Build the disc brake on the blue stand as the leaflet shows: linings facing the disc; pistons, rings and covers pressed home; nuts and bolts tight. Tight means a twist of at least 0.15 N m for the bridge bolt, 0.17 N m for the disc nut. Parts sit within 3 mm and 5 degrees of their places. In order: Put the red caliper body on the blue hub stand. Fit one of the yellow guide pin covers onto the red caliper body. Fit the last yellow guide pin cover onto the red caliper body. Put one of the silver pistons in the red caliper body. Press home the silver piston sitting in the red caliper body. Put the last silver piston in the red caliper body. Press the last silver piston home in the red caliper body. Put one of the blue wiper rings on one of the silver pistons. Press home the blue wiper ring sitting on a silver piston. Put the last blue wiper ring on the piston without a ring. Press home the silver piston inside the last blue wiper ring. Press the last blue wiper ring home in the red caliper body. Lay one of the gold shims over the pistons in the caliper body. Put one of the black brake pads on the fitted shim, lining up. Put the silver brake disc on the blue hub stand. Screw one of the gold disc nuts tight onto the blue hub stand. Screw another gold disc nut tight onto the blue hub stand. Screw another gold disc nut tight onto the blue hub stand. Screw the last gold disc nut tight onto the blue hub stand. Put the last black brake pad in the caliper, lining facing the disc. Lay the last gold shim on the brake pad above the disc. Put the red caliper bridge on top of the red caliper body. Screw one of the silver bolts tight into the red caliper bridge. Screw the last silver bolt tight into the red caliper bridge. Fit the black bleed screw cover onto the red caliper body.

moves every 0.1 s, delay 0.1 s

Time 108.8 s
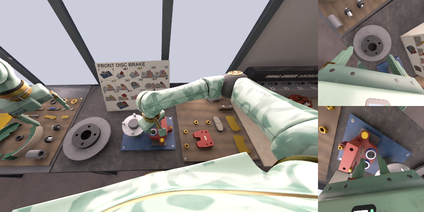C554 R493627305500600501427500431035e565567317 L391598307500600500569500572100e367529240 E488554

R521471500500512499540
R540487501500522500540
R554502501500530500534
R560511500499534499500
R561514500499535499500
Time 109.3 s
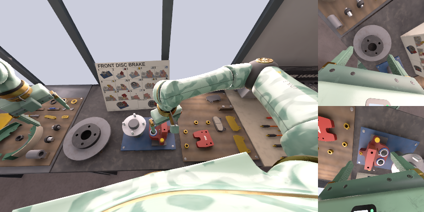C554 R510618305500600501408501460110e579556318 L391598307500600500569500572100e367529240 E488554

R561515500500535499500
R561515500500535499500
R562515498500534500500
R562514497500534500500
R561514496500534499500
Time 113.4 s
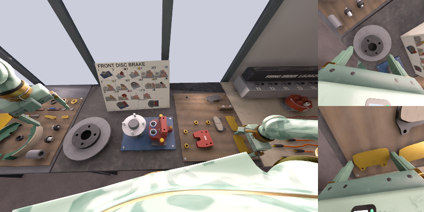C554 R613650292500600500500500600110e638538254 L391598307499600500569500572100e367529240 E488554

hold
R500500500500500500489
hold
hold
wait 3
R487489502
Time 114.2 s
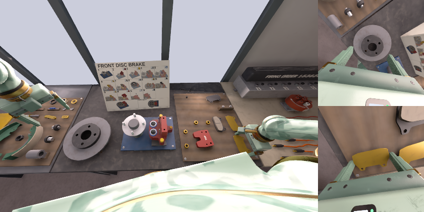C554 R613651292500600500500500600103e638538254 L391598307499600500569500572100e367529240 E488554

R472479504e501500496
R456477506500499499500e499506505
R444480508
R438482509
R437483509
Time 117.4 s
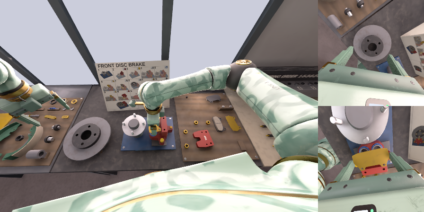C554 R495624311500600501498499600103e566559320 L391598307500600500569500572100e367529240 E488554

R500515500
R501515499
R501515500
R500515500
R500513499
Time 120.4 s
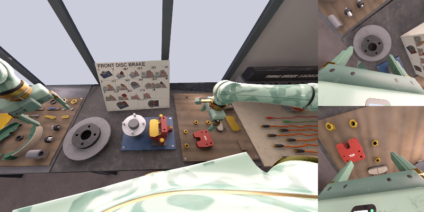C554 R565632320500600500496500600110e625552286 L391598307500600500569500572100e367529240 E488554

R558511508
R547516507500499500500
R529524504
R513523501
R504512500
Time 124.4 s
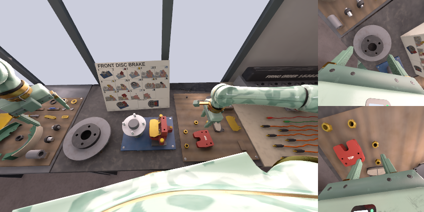C554 R561634320500600500496500600056e622554289 L391598307499600500569500572100e367529240 E488554

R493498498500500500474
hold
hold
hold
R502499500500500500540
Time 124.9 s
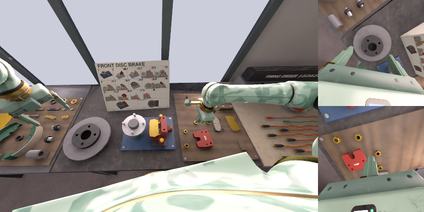C554 R554632319500600501497499600000e618555293 L391598307499600500569500572100e367529240 E488554

R512497501500501500540
R525497503500502500540
R540504504500503500540
R551512506500504500540
R556516507500505501540
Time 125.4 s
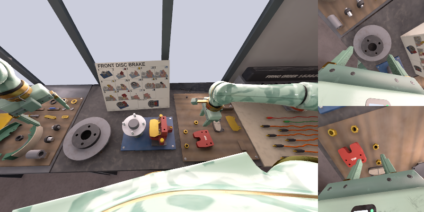C554 R564633320501600500499500600068e624553287 L391598307500600500569500572100e367529240 E488554

R555517507500504500530
R544518505500503500500
R529518503500502500500
R514512501
R504504500
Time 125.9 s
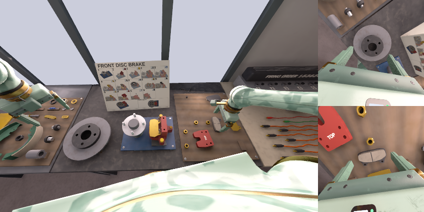C554 R588642323500600500505500600110e631550276 L391598307500600500569500572100e367529240 E488554

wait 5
R500500500
hold
hold
hold
R502506500500501500500
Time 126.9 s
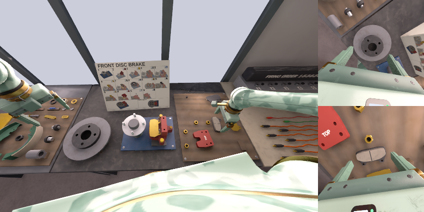C554 R589643323500600500505500600110e631550276 L391598307499600500569500572100e367529240 E488554

R503513500
R503518499500501500500
R501519499
R500514500
R500506499
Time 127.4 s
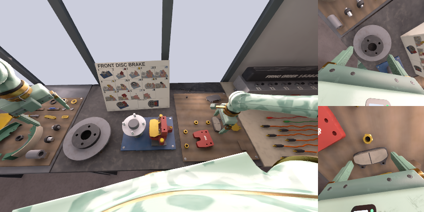C554 R590650323500600500507500600110e629553278 L391598307499600500569500572100e367529240 E488554

hold
R500500500
R500500500500500500460
R500500500500500500460
R500500500500500500460
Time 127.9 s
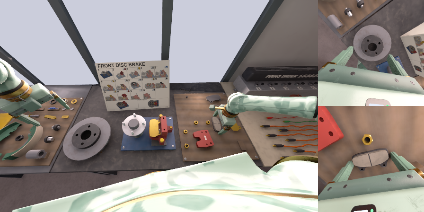C554 R590652323500600500507500600103e629554278 L391598307499600500569500572100e367529240 E488554

R500500500500500500490
R500500500500500500490
R500500500500500500490
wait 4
R496486499
R489472498
R471469496500499500500
R453473494
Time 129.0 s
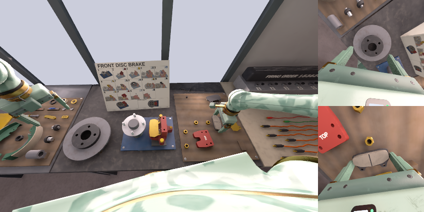C554 R587645322500600500507500600103e630552277 L391598307499600500569500572100e367529240 E488554

R443477493500498500500e485505525
R440479493
R440480492500498500500
R440480492
R439480492
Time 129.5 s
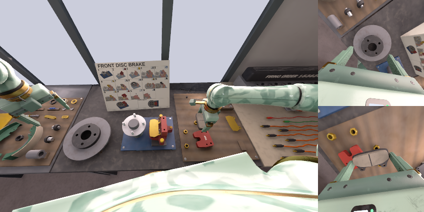C554 R557633319501600500504500600103e622555290 L391598307499600500569500572100e367529240 E488554

R439480492499498501500
R440480492
R440480493500498500500
R440480493
R440480492500498500500
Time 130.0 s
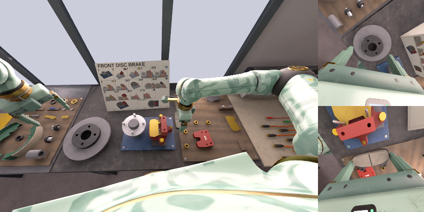C554 R527624315500600500501500600103e599557310 L391598307499600500569500572100e367529240 E488554

R440480492
R443483493500499501500
R456496494500499501500
R472509496500499501500
R488511498
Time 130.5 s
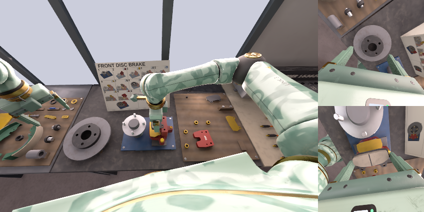C554 R497617312501600500499500600103e570553320 L391598307499600500569500572100e367529240 E488554

hold
hold
hold
hold
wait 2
R500503498
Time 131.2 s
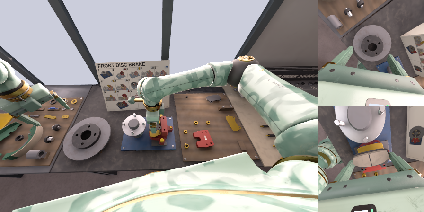C554 R495620311500600500499500600103e566556320 L391598307500600500569500572100e367529240 E488554

R500507497500499501500
R500509498
R500508500
R500510500
R500512500
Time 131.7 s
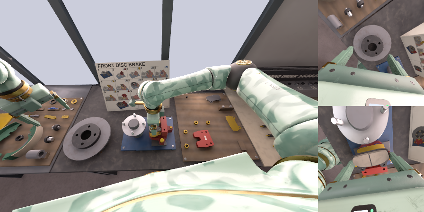C554 R495623311499600500498500600103e567559319 L391598307499600500569500572100e367529240 E488554

R501514499
R501514499
R500515500
R500515500
R500512500
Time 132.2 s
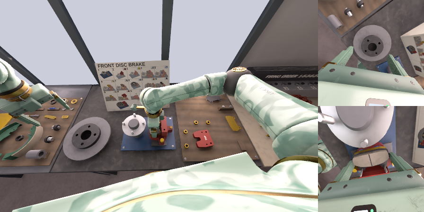C554 R495632311500600500498500600103e566564318 L391598307499600500569500572100e367529240 E488554

R500508499
R500504500
hold
hold
R501500499500500500510
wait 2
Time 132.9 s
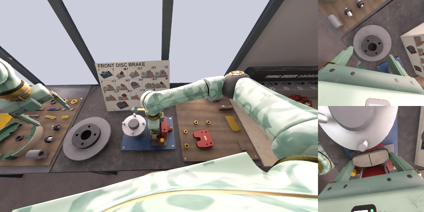C554 R495636311499600500498500600103e566567317 L391598307500600500569500572100e367529240 E488554

hold
hold
R500500500
R500497500
R500483500
R500467500
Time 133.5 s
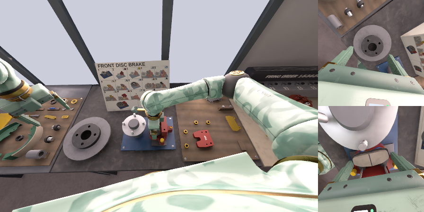C554 R495635311499600500498500600110e566566317 L391598307500600500569500572100e367529240 E488554

R500458500500502500500
R501457500500506499490
R502459501500518499500
R502465503499532499500
R503478504499543499500
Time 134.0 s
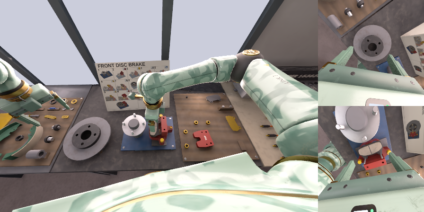C554 R495614311500600500516500599100e567551321 L391598307500600500569500572100e367529240 E488554

R503490504500548499500
R503497503500545499500e502487501
R502499503500538500500
R502500502500523500500
hold
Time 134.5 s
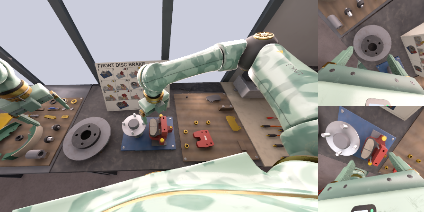C554 R496609313500600500580500560100e567541322 L391598307499600500569500572100e367529240 E488554

hold
hold
B500501504
B501503515
R499499499 B502506532
B503509548
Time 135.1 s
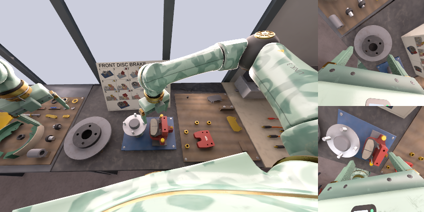C554 R496609314500600500581500558100e566540322 L391598307499600500569500572100e366529239 E488554

B503512560
B503514567
B503515570
B504514569
B503512563
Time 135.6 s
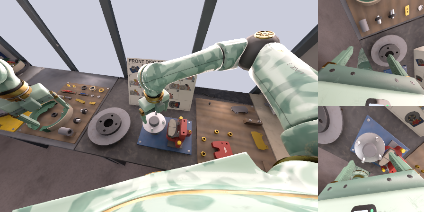C554 R496609313500600500581500558100e567540322 L391598307500600500569500572100e367529240 E488554

R501500500 B503510553
B502508539
B501505522
hold
hold
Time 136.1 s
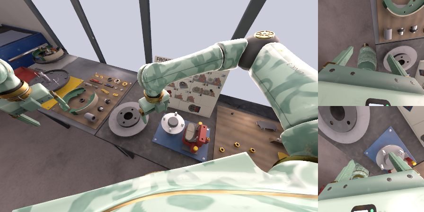C554 R496609314500600500581500558100e567540322 L391598307500600500569500572100e367529240 E488554

hold
hold
hold
hold
hold
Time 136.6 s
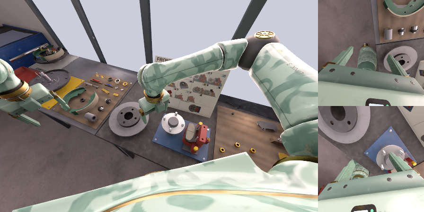C554 R496609313500600500581500558100e567540322 L391598307500600500569500572100e367529240 E488554

hold
R500504499e497492501 L500504500e498515499
R500510499e494486502 L500510500e496532498
R500513500e492486502 L499514499e496538498
R500509500e492486501 L499509500e498532499
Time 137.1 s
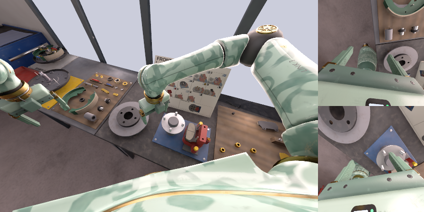C554 R496610313500600500581500558100e566537322 L391598307500600500569500572100e366534240 E488554

Re494487499 Le499520500
hold
hold
hold
hold
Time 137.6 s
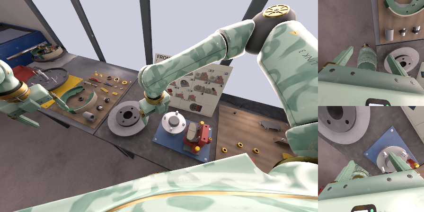C554 R497609312500600501581500558100e564528321 L391598306500600500569500572100e366539238 E488554

R492504511496500504491 L516504502504502496491
R484509523493500509500 L532509505507504491500
R479515533491500512500 L544515508509505488500
R476518538490499514500 L550518510511505486500
R475520540490499515500 L552519510512505486500
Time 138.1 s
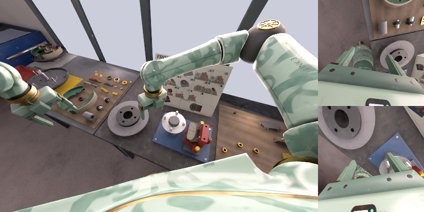C554 R492612319492599494581510558091e566537322 L399600308508599506571490569091e366542238 E488554

R475520540490500515500 L552520509512505486500
R475519541490500515500 L550522508512505486500
R475520539490500515500 L545526508511505487500
R482523528493500511500 L534531506509504491500
R490525516497500507500 L522535503506502494500
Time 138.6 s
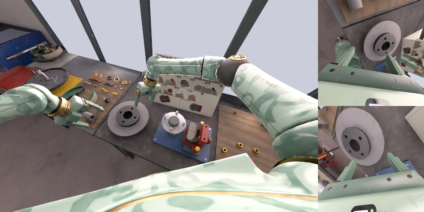C554 R478623341465590472572544553091e558557320 L428614313534590525571457556091e367551241 E488554

R496517507 L511535501504501496500
L504532500
L501520499
hold
hold
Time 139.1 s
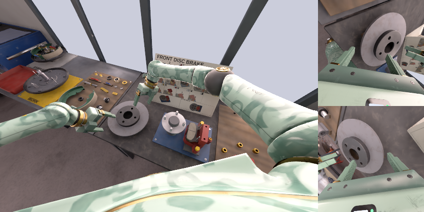C554 R476630346460587470569550552091e552563318 L434630314540586530569450552091e370559243 E488554

hold
hold
L500500500
R499500500
hold
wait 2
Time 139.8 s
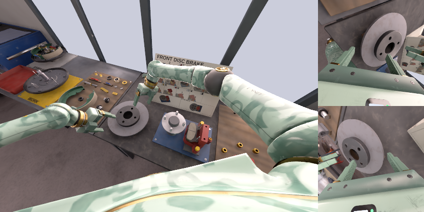C554 R475630346460587470569550552091e552563318 L434630314540587530569450552091e370560243 E488554

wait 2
R499507497500501500500 L504507504
R497515495 L507514508501501501500
R495519494500501500500 L509517509
R494517495 L509516508
R493515493501501500500 L508515507e508507513
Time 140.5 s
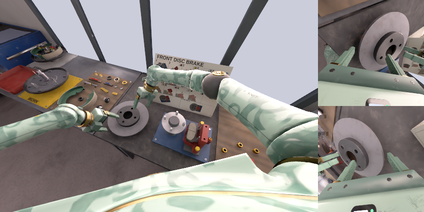C554 R474636344460587470570550551091e550566316 L436636317540587530570450551091e372563246 E488554

R493512494501501500494 L508514506500500501494
R495508496 L506508504
R497502498500500500486 L503502502500500500488
R498499498 L502499501
R497500497
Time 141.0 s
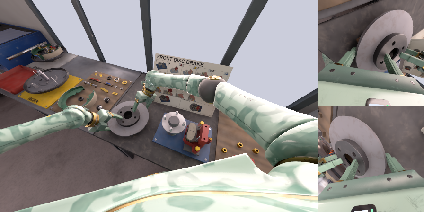C554 R472641342458586471570551551079e548570315 L439640320541586531570449550079e375566251 E488554

L504500503
R495500496
hold
R495500496501500498504 L505500503499500502504
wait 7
R495496496 L505495503
R496490496 L505489503
R498477495 L507477503
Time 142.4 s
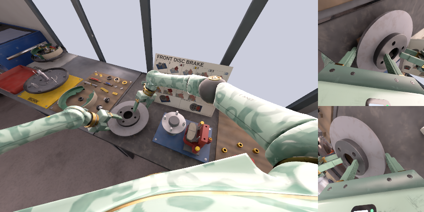C554 R472641342458586471569551551078e548570315 L439640320541586531570449550079e375566250 E488554

R500463494501500498500e511475510 L510463501
R500455493e512470511 L512455500
R500456493 L512455500
R501457493 L513456501
R503457492 L516456501
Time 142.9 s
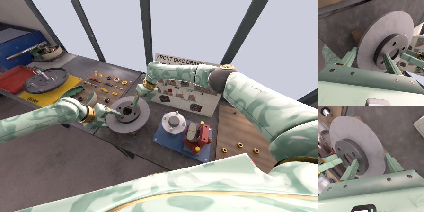C554 R474627342459587471571550550077e556561318 L441627319539587530570451552077e373559250 E488554

R509459490 L522458498
R515463487 L528462495
R523470485500498500500 L536469493
R529477484 L542476492
R532485483 L546483491
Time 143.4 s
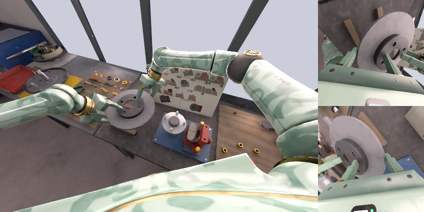C554 R484611339460587472571549550077e569551320 L450611316538588530570452553077e374554254 E488554

R533490482 L547489490
R533493481 L547491489
R533493481e534492489 L547491489
R533493482 L547491489
R533493482 L547491489502501499500
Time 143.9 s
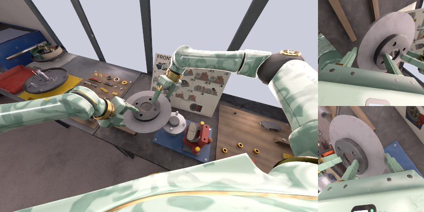C554 R502608334460587471570549551076e590549315 L469609311538588530570452553077e383556267 E488554

R533493482500499500500 L547492489e534500532
R533493483 L547492490
R532493483 L546492490
R531495483 L545493490501501499500
R524498485 L538497492
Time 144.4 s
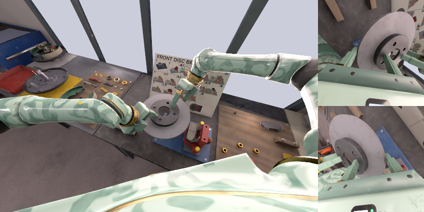C554 R525608327461587471570549552076e608547305 L492609304538588530570452553077e399558282 E488554

R516502487 L530501495
R504501490 L518499498
L509495501
hold
hold
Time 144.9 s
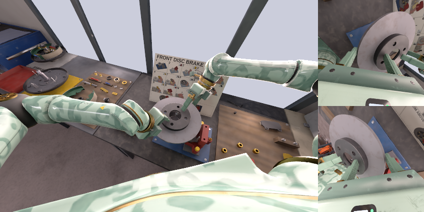C554 R536611324461587471570549552076e615547298 L503611301538588530570452553077e409561287 E488554

hold
R492500493499500502500 L506497501502501500500
R491505492499500503500 L505501499501501501500
R491508491499500503500 L505503499501501501500
R491506492499500503500 L505502499501501501500
